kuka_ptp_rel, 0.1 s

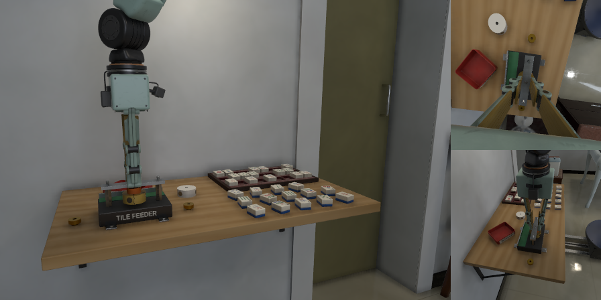R joints -42 61 82 0 38 -48, 705 611 104, 0 0 -100, -100 0 0, 23. Torso joints 241. Camera -105 684 312, 92 -36 -18, -36 -93 0

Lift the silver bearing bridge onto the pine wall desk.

PTP_REL {A1 0.00, A2 -0.13, A3 0.04, A4 0.00, A5 0.09, A6 0.00}
GRIP(15.7)
